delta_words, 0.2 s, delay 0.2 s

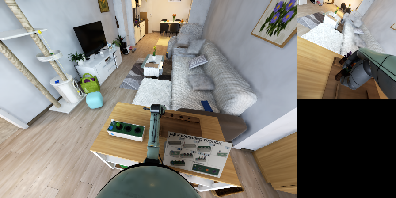R 94 756 553, 0 100 1, 47 -1 88, 25, tips 19 32 148, 31 75 150, 8 78 149, -14 51 68. Base. Camera 930, 0 70 71, 100 0 0

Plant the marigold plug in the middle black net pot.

R left 98 up 1 near 30 tipaway 0 close 15t501508498i499494498m500498499r500500501 B500500500
